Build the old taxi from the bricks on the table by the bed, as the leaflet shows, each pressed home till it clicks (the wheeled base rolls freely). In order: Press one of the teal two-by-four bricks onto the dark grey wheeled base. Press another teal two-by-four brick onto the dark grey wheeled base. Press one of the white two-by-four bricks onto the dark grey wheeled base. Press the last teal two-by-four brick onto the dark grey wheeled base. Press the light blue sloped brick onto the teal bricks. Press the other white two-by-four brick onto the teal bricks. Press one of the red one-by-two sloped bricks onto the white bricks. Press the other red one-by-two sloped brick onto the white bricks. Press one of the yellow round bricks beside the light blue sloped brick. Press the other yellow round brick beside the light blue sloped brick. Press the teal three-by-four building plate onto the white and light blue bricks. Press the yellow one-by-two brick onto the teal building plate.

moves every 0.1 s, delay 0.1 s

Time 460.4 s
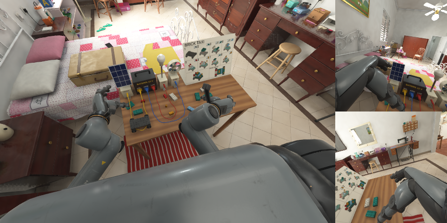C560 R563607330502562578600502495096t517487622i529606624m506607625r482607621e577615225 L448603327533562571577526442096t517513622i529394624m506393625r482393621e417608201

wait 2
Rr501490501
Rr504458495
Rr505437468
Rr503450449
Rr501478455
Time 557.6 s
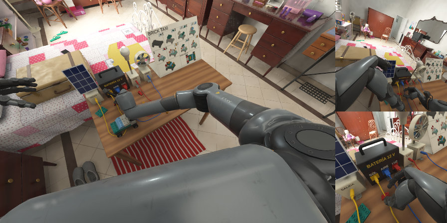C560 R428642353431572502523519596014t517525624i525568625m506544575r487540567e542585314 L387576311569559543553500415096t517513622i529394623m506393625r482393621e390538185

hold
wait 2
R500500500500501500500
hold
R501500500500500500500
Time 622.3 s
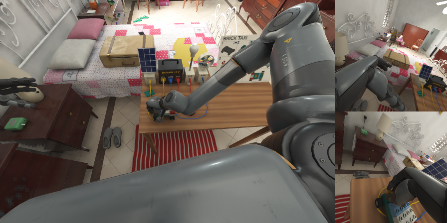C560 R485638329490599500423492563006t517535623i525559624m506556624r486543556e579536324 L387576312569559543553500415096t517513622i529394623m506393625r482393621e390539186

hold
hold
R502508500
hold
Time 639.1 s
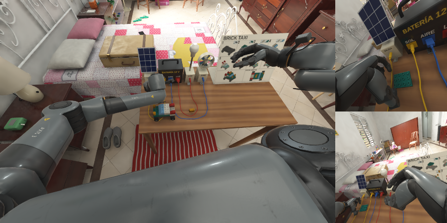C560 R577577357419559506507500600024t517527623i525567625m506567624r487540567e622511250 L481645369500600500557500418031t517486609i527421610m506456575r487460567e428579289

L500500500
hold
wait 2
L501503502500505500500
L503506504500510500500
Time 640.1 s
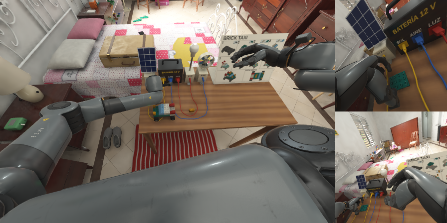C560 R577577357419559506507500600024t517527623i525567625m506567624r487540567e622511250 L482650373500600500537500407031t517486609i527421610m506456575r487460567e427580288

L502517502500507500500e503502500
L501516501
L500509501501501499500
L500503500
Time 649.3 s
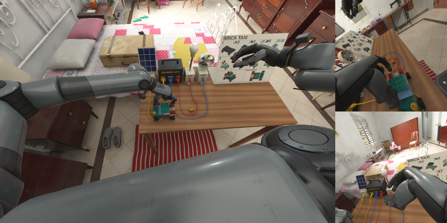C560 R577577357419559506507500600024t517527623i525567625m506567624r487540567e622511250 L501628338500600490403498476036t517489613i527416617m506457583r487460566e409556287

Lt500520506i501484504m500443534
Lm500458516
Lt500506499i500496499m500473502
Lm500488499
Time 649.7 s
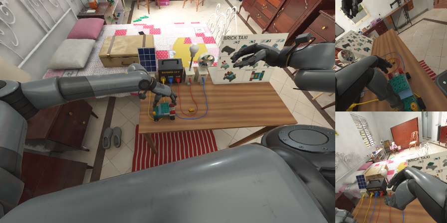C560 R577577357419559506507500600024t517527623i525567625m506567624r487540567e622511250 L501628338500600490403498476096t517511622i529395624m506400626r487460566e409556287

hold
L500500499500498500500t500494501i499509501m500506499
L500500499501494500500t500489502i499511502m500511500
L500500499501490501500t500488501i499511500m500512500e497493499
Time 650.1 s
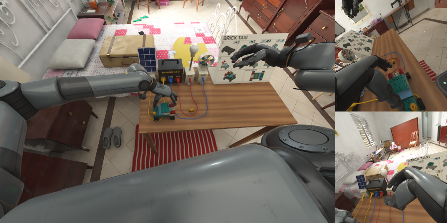C560 R577577357419559506507500600024t517527623i525567625m506567624r487540567e622511250 L501629338501600491404498472089t517507623i528402625m506400624r487460566e408556286

L499500500501487501500t500487500i499511500m500512500
L499500499501486501500t500489500i499510500m500512500
L500501498501486500500t500488500i499512500m500512500
L500501499501486500500t500486500i499511500m500512500
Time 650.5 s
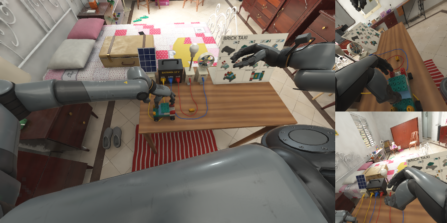C560 R577577357419559506507500600024t517527623i525567625m506567624r487540567e622511251 L501629338501600493411498454060t517492624i527416625m506415625r487460566e406555285

L500501499501485500500t500488500i499511500m500512500
L500500500501485500500t500490500i499512500m500512500
L500500500501486501500t500491500i499513500m500512500
L500500499501486501500t500491500i499506500m500505500
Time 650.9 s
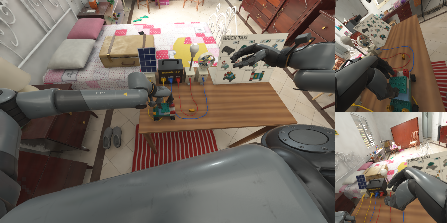C560 R577577357419559506507500600024t517527623i525567625m506567624r487540567e622511251 L501629338502600494424498435031t517478624i526431625m506431625r487460566e404560282

L500500499501486500500t500497500i500505500m500505500
L500501499501486500500t500496500
L500501499501486501500t500499499i500503499m500502499
L500501500501485501500t501494499i500504499m500503499r500500499e502510498
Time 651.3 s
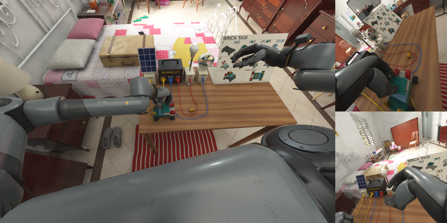C560 R577577357419559506507500600024t517527623i525567625m506567624r487540567e622511251 L501629338502600496440498420021t517472624i525436625m506435625r487460566e405566280

L500501500501485501500t500499500i500501500m500501500r500500501
L500501499501486501500t500496500i500502500m500502500r500500499
L500500499501486501500t500501500i500498500m500499500r500500501
L500501499501486501500m500499500
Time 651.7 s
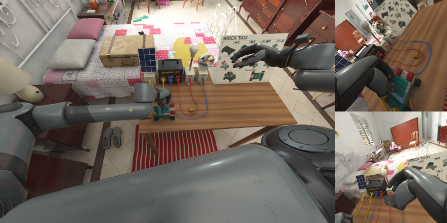C560 R577577357419559506507500600024t517527623i525567625m506567624r487540567e622511251 L501630337502600498459499409016t517469623i525438624m506437624r487460566e406571280

L500501499501486500500
L500501499501486500500
L500500499501486501500
L500500500501486501500
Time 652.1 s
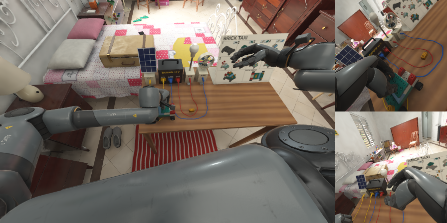C560 R577577357419559506507500600024t517527623i525567625m506567624r487540567e622511251 L501630337502600500479501402019t517471623i525436624m506436624r487460567e410576280

L500501500501486501500e510506504
L500501500501486501500
L500500500501487501500
L500501499501489501500
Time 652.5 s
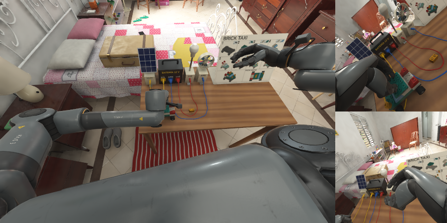C560 R577577357419559506507500600024t517527623i525567625m506567624r487540567e622511251 L501630337501600502500502400019t517471623i525436624m506436624r487460567e414579281

L500501499501491501500
L500500500501493501500
hold
hold
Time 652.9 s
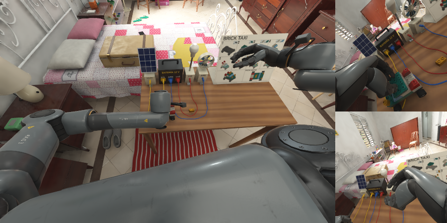C560 R577577357419559506507500600024t517527623i525567625m506567624r487540567e622511251 L501631337499600503511503401019t517471623i525436624m506436624r487460567e417581282

hold
L499504499499499499500
L499508500499498499500
L499509500499498500500
L499508500
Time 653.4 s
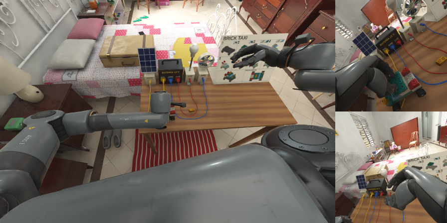C560 R577577357419559506507500600024t517527623i525567625m506567624r487540567e622511251 L500632337500600502512502401019t517471623i525436624m506436624r487460567e417582281

L498512499499500501500
L497515500498500501500t500499501
L496518500t500499500m500501500r500500499e500502499
L496521500t500494499i500502499m500503499r500500497
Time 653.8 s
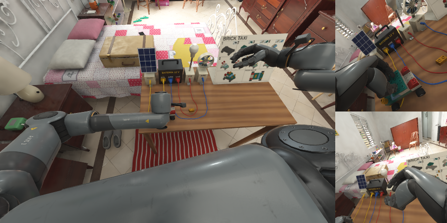C560 R577577357419559506507500600024t517527623i525567625m506567624r487540567e622511252 L500633338500600501513501401018t517470623i525436624m506436624r487460567e417583282

L495522500t501490498i500505499m500505499
L495523500498499502500r500500497
Lr500500497
L496523500r500500497
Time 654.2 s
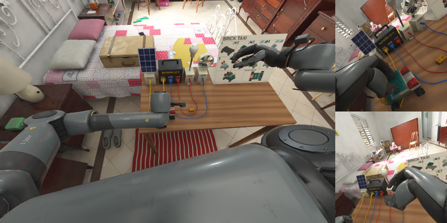C559 R577577358419559506507500600024t517527623i525567625m506567624r487540567e622511252 L500634338500600501513501401016t517470623i525439624m506435624r487460563e417582283

hold
Lr500500497
hold
hold
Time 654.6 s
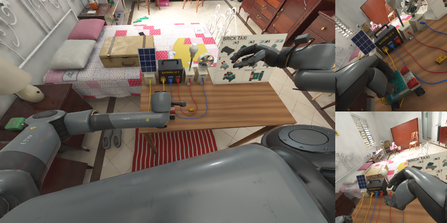C559 R577577358419559506507500600024t517527623i525567625m506567624r487540567e622511252 L500633338500600501513501401016t517470623i525439624m506435624r487460560e417582283

L495524500r500499498
hold
L495525499
Lr500499499
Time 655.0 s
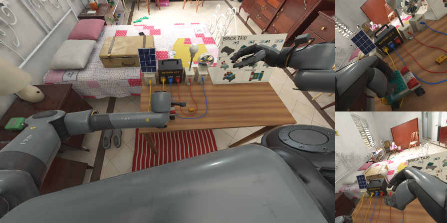C559 R577577358419559506507500600024t517527623i525567625m506567624r487540567e622511252 L500633338500600501513501401016t517470623i525439624m506435624r487459558e417582283

hold
L495526499
hold
hold
hold
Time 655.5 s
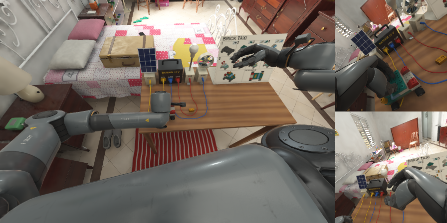C559 R577577358419559506507500600024t517527623i525567625m506567624r487540567e622511252 L500633338500600501513501401016t517469623i525439624m506435624r487458557e417582283

L497513499499500501500t500492498i500501499
L499501499499500500500t500496500i500499500m500503499r500501504
L502496499t500505501i500496501m500500501r500502508
L502493498t500507502r500502509
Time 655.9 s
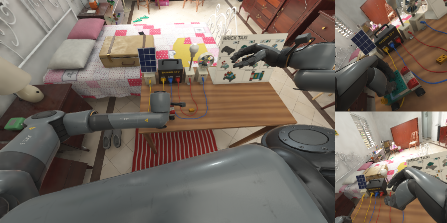C560 R577577357419559506507500600024t517527623i525567625m506567624r487540567e622511250 L500633337500600500513500401010t517463621i525439623m506436624r487458558e417582281

L501494499498501500500i500498501r500500506
L500499501496502500500
L500503503496502500500r500500501
L500505503496501500500e500497502
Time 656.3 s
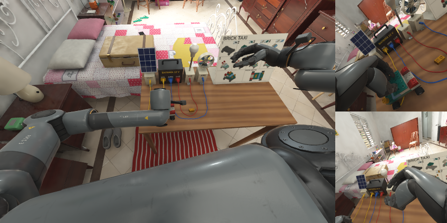C560 R577577357419559506507500600024t517527623i525567625m506567624r487540567e622511251 L501632337500600496511496401018t517470623i525436625m506436625r487459567e417581282

L499506501e500498501
L499507499499500500500e499501499
L498511498499500500500e500503498
L498515498498500500500
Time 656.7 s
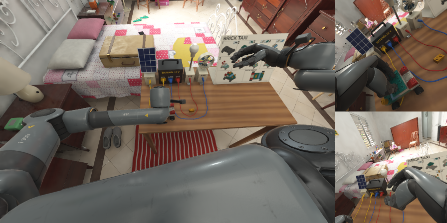C560 R577577357419559506507500600024t517527623i525567625m506567624r487540567e622511251 L500633338501600494510494401018t517471623i525437625m506437624r487460567e417581283

L497518498
L496520498497499501500i500498500
L496522497t499500500
L497523497m500498502
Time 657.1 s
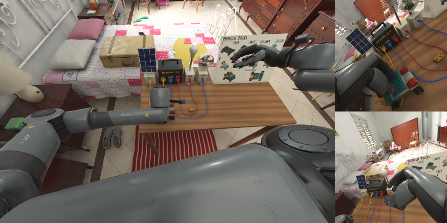C560 R577577357419559506507500600024t517527623i525567625m506567624r487540567e622511252 L500634338501600494510494401018t517471623i525437624m506437623r487460567e417581284

Lt500498500i500501500m500499501r500500499
Lt500493499i500503499m500502500r500500497
Lt501489498i500505499m500504500
Lm500504499r500500497
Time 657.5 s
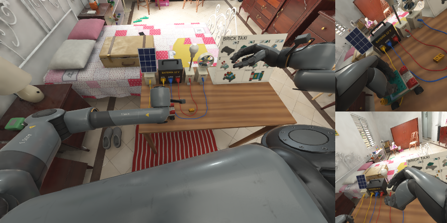C560 R577577357419559506507500600024t517527623i525567625m506567624r487540567e622511252 L501634338501600493510493401017t517470623i525438624m506436623r487460565e418581284

Lr500500497
Lr500500497
hold
Lr500500497
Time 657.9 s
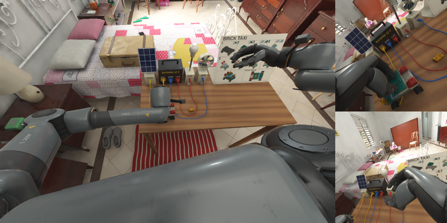C560 R577577357419559506507500600024t517527623i525567625m506567624r487540567e622511252 L501634338501600493510493401016t517470623i525440624m506436623r487460561e418581284

L495523498
L495524498498499501500
Lr500499498
L496525498
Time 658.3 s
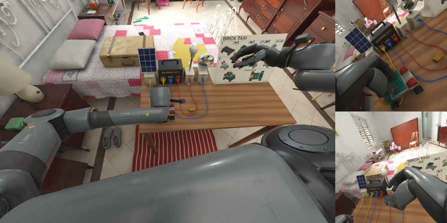C559 R577577358419559506507500600024t517527623i525567625m506567624r487540567e622511252 L500634338501600492510492401016t517470623i525440624m506436623r487460559e417581284

hold
L495526498r500499499
hold
hold
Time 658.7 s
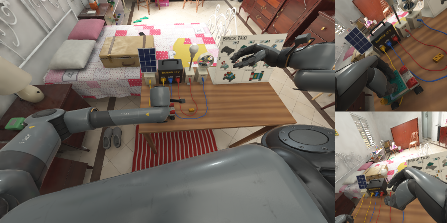C559 R577577358419559506507500600024t517527623i525567625m506567624r487540567e622511252 L501634339501600492510492401016t517470623i525440624m506436623r487458557e417581284

hold
hold
L498513499499500501500t501491498m500504500r500499500
L500501499499500500500t500495499i500499500m500502500r500501504
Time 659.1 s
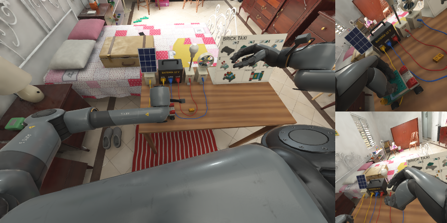C559 R577577358419559506507500600024t517527623i525567625m506567624r487540567e622511252 L500634338501600492510492401016t517469623i525440624m506436623r487458557e417581284

L502495499500500499500t500504501i500496501m500499501r500500507
L501492499t499504502i500498501m500497501r500502509
L500494503504499500500t500501500m500499500e500495503
L501499508505499501500t500494498i500504499m500503499r500501500
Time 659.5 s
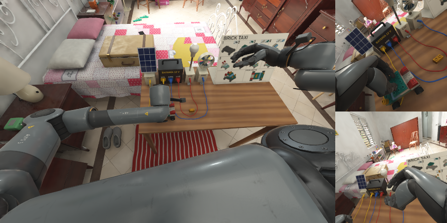C560 R577576357419559506507500600024t517527623i525567625m506567624r487540567e622511251 L501631338501600494510494401015t517468623i525438625m506435624r487460566e417580283

L501502507504500501500t500500501i500501500m500504500r500500501
L500503504t500499500i500501500m500500501
L499504500t500495499i500502499m500501500r500500499
L499505499t500501500i500499500m500499500r500500501
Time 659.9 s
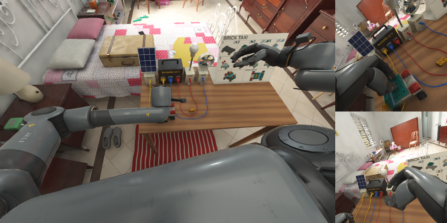C560 R577577357419559506507500600024t517527623i525567625m506567624r487540567e622511250 L501632340500600497510497401009t517464623i525440624m506437624r487460566e418580283

L499507499499499500500t500504501m500501501r500500501
L500508499i500498501m500501501
L499511499
L498516498498500500500
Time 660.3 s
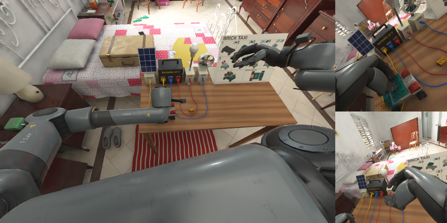C560 R577577357419559506507500600024t517527623i525567625m506567624r487540567e622511251 L501633340501600498511498401011t517467623i525441624m506439624r487460567e418581283

L497519498497500501500i500496501
L496522497t499501501i500496502
L496524497i500495502
L496525497t499502501m500499502
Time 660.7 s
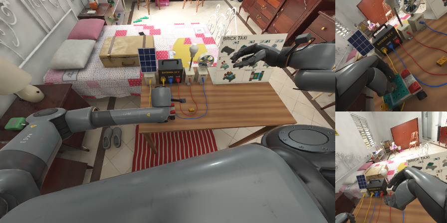C559 R577577358419559506507500600024t517527623i525567625m506567624r487540567e622511252 L501633341501600498511497401010t517467623i525441624m506439624r487460567e418581284

Li501494502
hold
Li501493502
Li501492502m500498502
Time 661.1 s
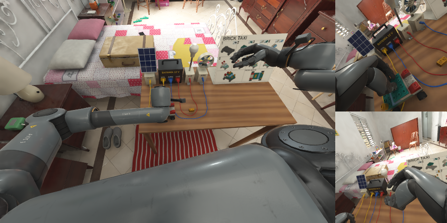C559 R577576358419559506507500600024t517527623i525567625m506567624r487540567e622511252 L501633341501600498511497401010t517467623i525441624m506440624r487460567e418581284

Lt499503501
Li501491502
L497523497t499505501i501489502m500495502
L498512498498500500500t499506501i501488502
L500501500499500500500t499507501i501487503m500495502
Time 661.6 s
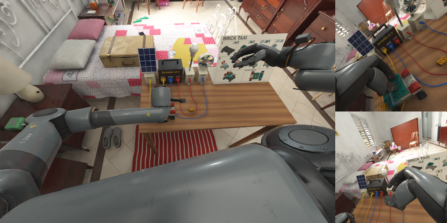C560 R577576357419559506507500600024t517527623i525567625m506567624r487540567e622511252 L501633341501600497511497401011t517466623i525440624m506438624r487460567e418581284

L500496501500500500500t499507501
L501494501501500499500t500503500i501490502m500494502e498495501
L507491500501499494500t500503500i500499499m500493500
L516490499501499488500t501502499i500503498m500497499
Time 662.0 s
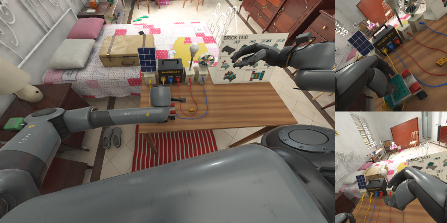C560 R577577357419559506507500600024t517527623i525567625m506567624r487540567e622511250 L501632340501600497510497401027t516474624i526428627m506434626r487460567e418580283

L529491500502498480500
L539493503503497475500m500501499
L545499505503498483500e522516501
L549506506502499496500e540507514
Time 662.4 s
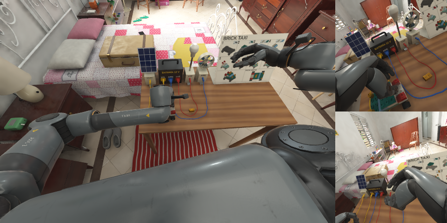C560 R577577357419559506507500600024t517527623i525567625m506567624r487540567e622511251 L516628341531595501513497401029t517475623i526431625m506431625r487460567e422587281

L550514503500498511500e559499522
L545521498499497520500e568495521
L529523496499498516500e550497511
L512522497500499508500e524502501
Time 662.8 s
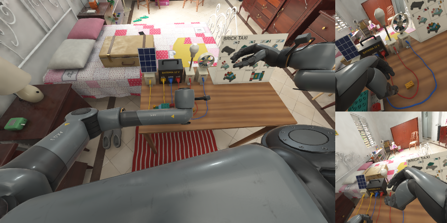C560 R577577357419559506507500600024t517527623i525567625m506567624r487540567e621511250 L535635342514599501516499401029t517475623i526431625m506431625r487460567e446586289

L501514499e508503498
Le501501499
L499501500
hold
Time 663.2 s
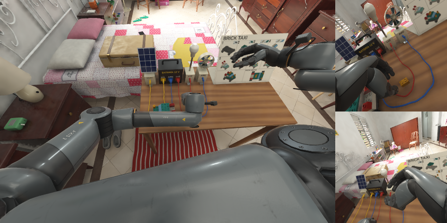C560 R577577357419559506507500600024t517527623i525567625m506567624r487540567e622511251 L537640342510599501517500401029t517475623i526431625m506431625r487460567e449587289

hold
hold
hold
L507506502500499500500
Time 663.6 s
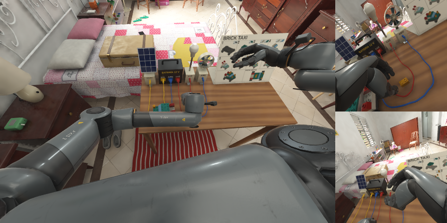C560 R577577357419559506507500600024t517527623i525567625m506567624r487540567e621511250 L537640342510599502517500401029t517475623i526431625m506431625r487460567e449587288

L515513504
L516518503500499500500
L512520502t500498500i500503500m500503500e515498501
L506519501t500497500i500502500m500502500e510492505
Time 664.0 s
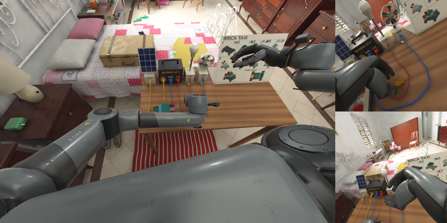C560 R577577357419559506507500600024t517527623i525567625m506567624r487540567e622511250 L541645343510599501518500402029t517475623i526431625m506431625r487460567e455588288

L501516501t501487497i499507498m500507498r500500498e506491505
L500509500t500499500i500501500m500501500r500500499e503495503
L500503500t501490498i500506499m500506498r500500498
Lt499505502i500498501m500498501r500500501
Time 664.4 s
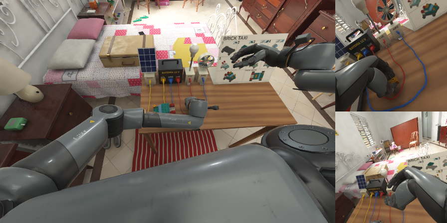C560 R577577357419559506507500600024t517527623i525567625m506567624r487540567e622511251 L543651344511599502518500402017t517469622i525435624m506435624r487460566e458585289

L499500499t499503502i500500501m500501501
Lt500499500i500501500m500501500
Lt502482495i499510498m500509497r500500498
Lt500497500i500502500m500502500r500500501
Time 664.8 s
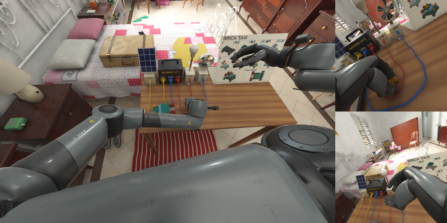C560 R577577357419559506507500600024t517527623i525567625m506567624r487540567e622511251 L543651343511599502518500402018t517470624i525436625m506437624r487460567e458585289

Lt500499500i500501500r500500501
Lt501487496i499507498m500506498r500500499
Lt503474489i499513495m500512494r500500497
Lt504470486i499515494m500514493
